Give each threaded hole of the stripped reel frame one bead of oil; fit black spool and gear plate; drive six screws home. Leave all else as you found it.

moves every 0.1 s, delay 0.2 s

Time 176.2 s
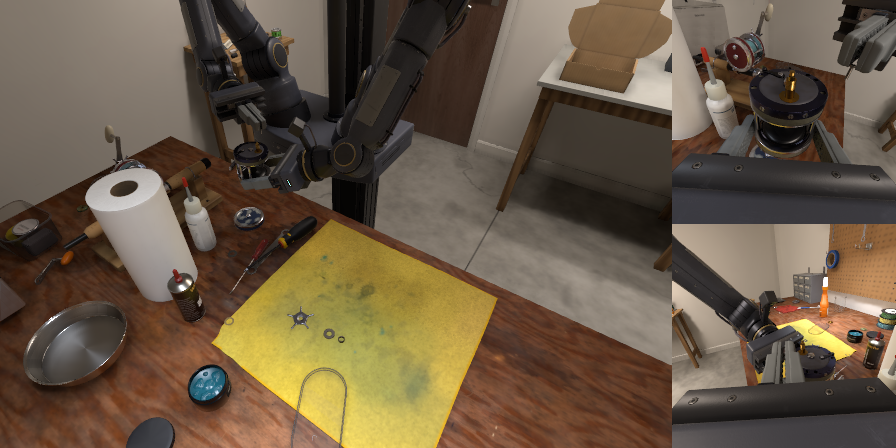C544 R460597420556510418418500443003e409534518 L454621412410534526528500596069e544541432

R494502471e492512480
R501503474
R502505485
R501505496
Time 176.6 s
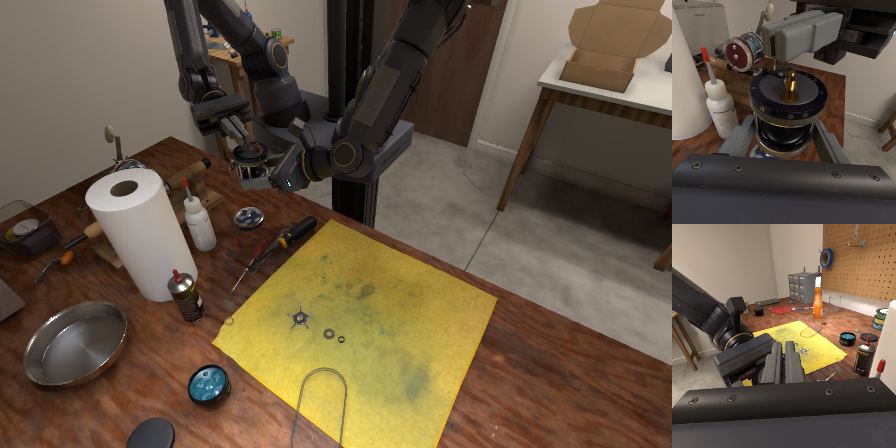C544 R455598406557510418418502443003e405538511 L454621412410534526528500596069e544541432

R500504501
hold
hold
hold
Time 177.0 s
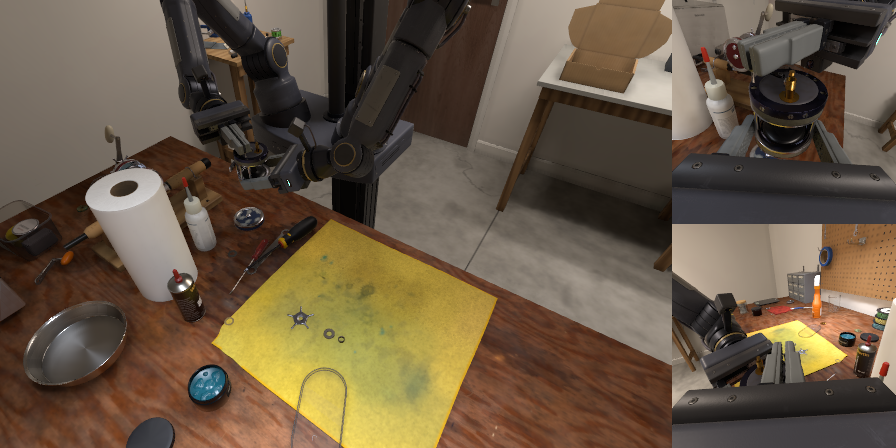C544 R456600403557510418418502443003e404541506 L454621412410534526528500596069e544541432

hold
R501500502
R502502502
R502504501
R501504501
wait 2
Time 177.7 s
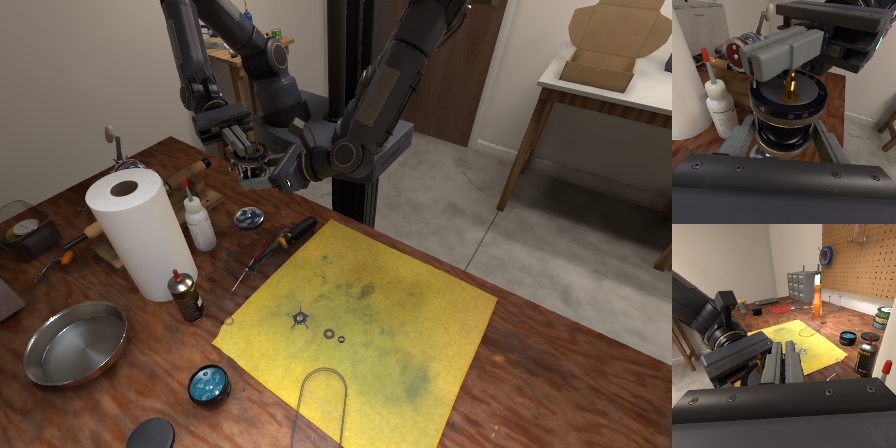C544 R456601404557510418418502443003e404541505 L454621412410534526528500596069e544541432

hold
hold
R499500501
R499501501
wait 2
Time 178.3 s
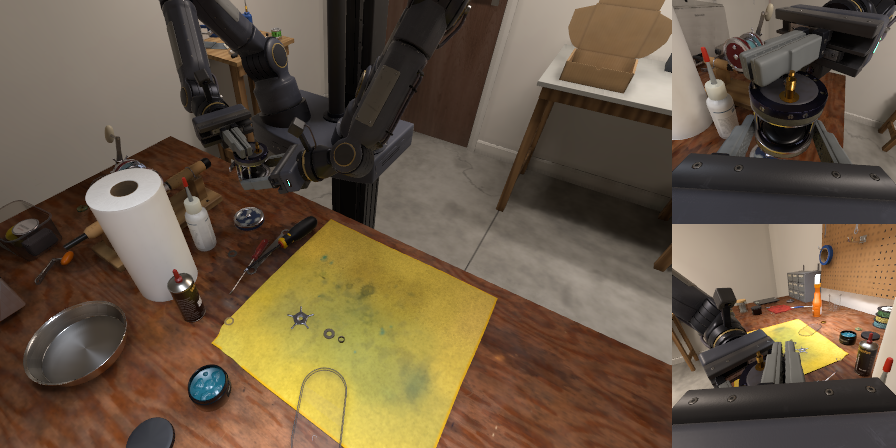C544 R456602403557510418418502443003e404542505 L454621412410534526528500596069e544541432

hold
hold
hold
hold
hold
R500499502500500500509
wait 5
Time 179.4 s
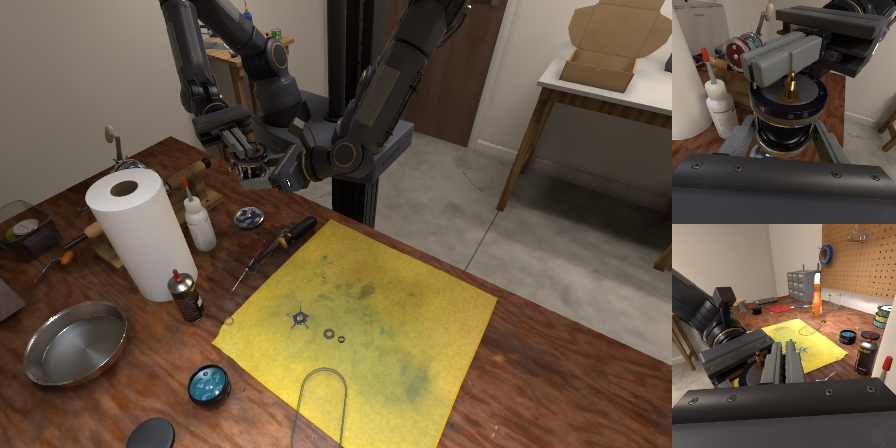C544 R456602404557510418418502443011e404542505 L454621412410534526528500596069e544541432

hold
hold
R499489504
R495480508
R485478521501500501500
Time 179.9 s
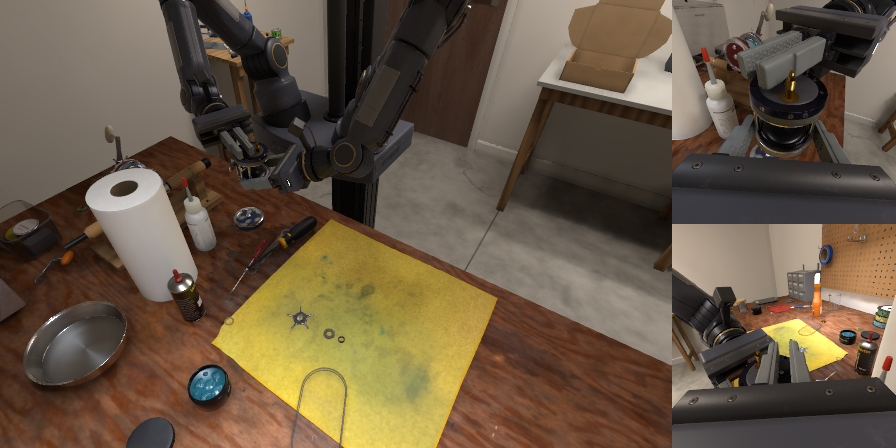C544 R456602404557511418418502443012e404542505 L454621412410534526528500596069e544541432

R475482533501499503500
R465493535503498511500
R458504530506497520500
R454512524508496526500
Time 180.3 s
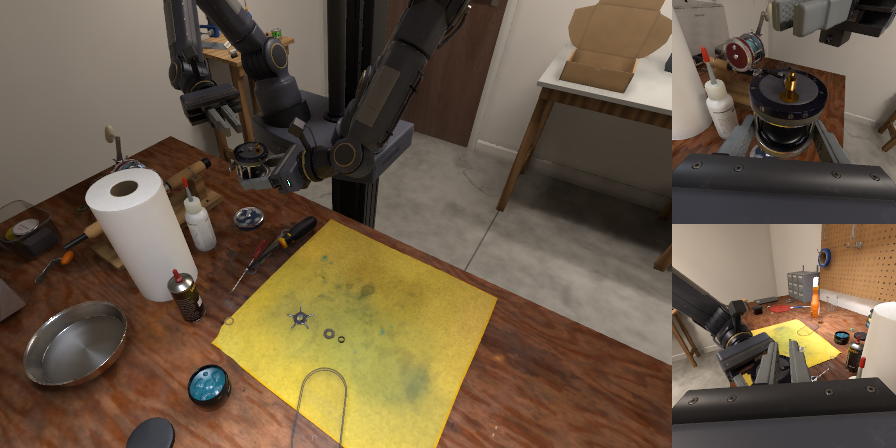C544 R448594413557514419418500443012e405536518 L454621412410534526528500596069e544541432

R452517521509494529500
R451519519510491530500
R450519520511489530503
R451519521512488529500
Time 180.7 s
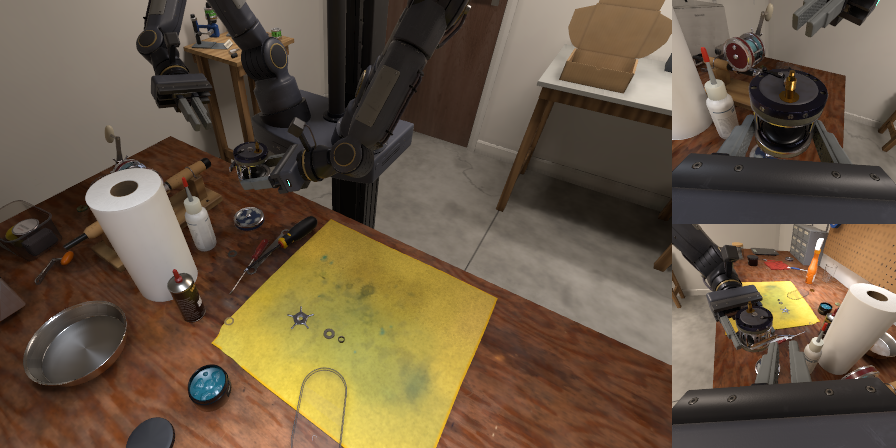C544 R429600423551544426427477436012e408531531 L454621412410534526528500596069e544541432

R451519522513487529500
R450519522514485528497
R451518522514483525500
R451517522515482523500
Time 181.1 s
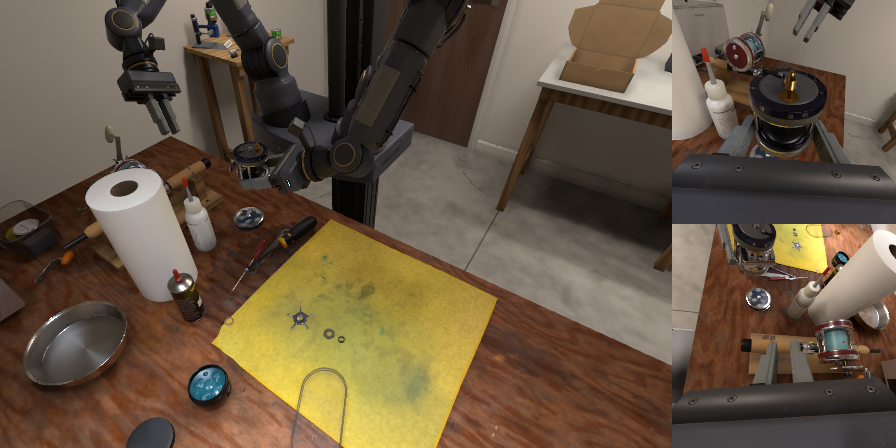C544 R407608432538575445454464419015e411530531 L454621412410534526528500596069e544541432

R451516523516481523500
R451516523517480521500
R452516522518480519500
R456521520517482516500
